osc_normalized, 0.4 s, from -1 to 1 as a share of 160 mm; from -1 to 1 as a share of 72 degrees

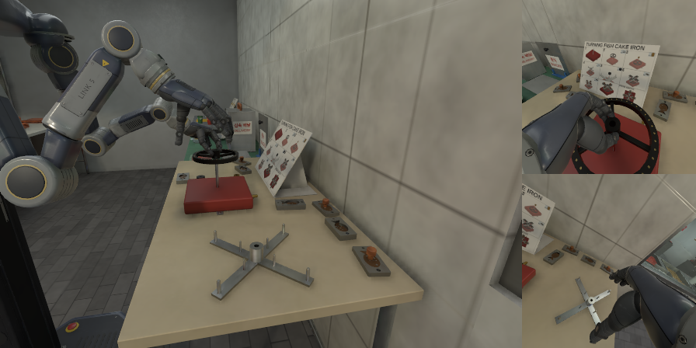R 539 -186 325, 12 10 -99, 98 -14 11, 96, tips 15 -12 123, 21 106 124, 4 106 125, -13 107 122, -28 104 102. L 568 192 200, 43 -34 -84, -69 -72 -6, 22, tips 15 -28 124, 23 -66 126, 6 -64 125, -10 -43 56, -22 -42 51. Base. Camera 554 -804 443, 18 93 -33, 98 -19 0

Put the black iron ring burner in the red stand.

[0.000, 0.000, 0.000, 0.000, 0.000, 0.000, -1.00, 0.000, 0.000, 0.000, 0.000, 0.000, 0.000, 0.000, 0.000, 0.000, 0.000, 0.000, 0.000, 0.000, 0.000, 0.000, 0.001, 0.002, -0.062, 0.000, 0.000, 0.000, 0.85, 0.000, 0.000, 0.000, 0.000, 0.000, 0.000, 0.000, 0.000, 0.000, 0.000, 0.000, 0.000, 0.000, 0.000, 0.000, 0.000, 0.000, 0.000]
